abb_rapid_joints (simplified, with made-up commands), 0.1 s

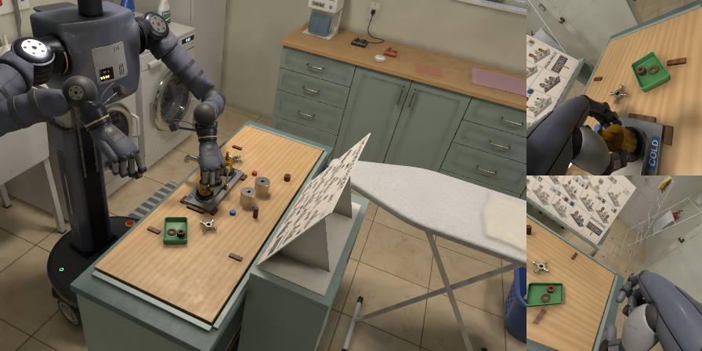R joints 63 68 -47 121 -115 83 -139, 508 -293 1124, 0 0 -100, 100 9 0, 21, tips 16 22 107, 17 71 108, 6 44 74, -10 40 66, -22 38 59. L joints 42 21 -53 104 34 -76 22, 522 9 934, 0 1 -100, -80 60 0, 33, tips 16 -23 124, 25 -71 125, 6 -71 125, -10 -40 61, -21 -40 55. Torso joints 762. Base. Camera 1193 -858 1774, -39 72 -58, 83 55 12
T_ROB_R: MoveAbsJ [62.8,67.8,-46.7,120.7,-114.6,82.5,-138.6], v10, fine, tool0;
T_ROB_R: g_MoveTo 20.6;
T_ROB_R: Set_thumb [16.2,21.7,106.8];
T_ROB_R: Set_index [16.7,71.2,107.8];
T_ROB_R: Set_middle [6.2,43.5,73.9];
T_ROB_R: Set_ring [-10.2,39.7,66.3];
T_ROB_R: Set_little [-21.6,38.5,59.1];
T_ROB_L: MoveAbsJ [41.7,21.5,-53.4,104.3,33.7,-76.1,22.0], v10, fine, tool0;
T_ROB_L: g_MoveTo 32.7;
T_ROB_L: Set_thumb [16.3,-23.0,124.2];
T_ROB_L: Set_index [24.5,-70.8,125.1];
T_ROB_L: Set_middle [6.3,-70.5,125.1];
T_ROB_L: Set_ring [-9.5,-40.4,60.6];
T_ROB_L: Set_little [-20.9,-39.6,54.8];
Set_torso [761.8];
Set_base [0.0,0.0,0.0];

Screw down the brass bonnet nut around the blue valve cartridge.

T_ROB_R: g_MoveTo 20.5;
T_ROB_R: Set_index [16.6,71.2,107.7];
T_ROB_R: Set_middle [6.2,43.5,74.0];
T_ROB_R: Set_ring [-10.3,39.8,66.5];
T_ROB_R: Set_little [-20.9,38.6,58.5];
T_ROB_L: MoveAbsJ [46.1,24.3,-54.4,97.8,55.4,-69.0,-6.2], v300, fine, tool0;
T_ROB_L: g_MoveTo 17.8;
T_ROB_L: Set_thumb [16.7,-43.3,118.5];
T_ROB_L: Set_index [22.7,-59.2,122.5];
T_ROB_L: Set_middle [6.3,-59.9,122.0];
T_ROB_L: Set_ring [-9.6,-40.5,58.5];
T_ROB_L: Set_little [-20.7,-39.8,53.5];
